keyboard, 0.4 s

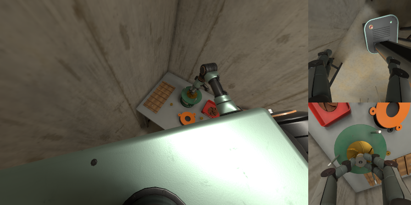R 316 689 434, 0 100 0, -85 0 -52, 16, tips 0 -17 145, 12 16 145, -12 17 145. L -272 813 -107, 0 100 0, 100 0 -4, 126, tips 0 75 146, 12 -74 147, -12 -74 147. Base. Camera 867, 0 90 44, 100 0 0

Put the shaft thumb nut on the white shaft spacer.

R> a1 s3 e48 x15
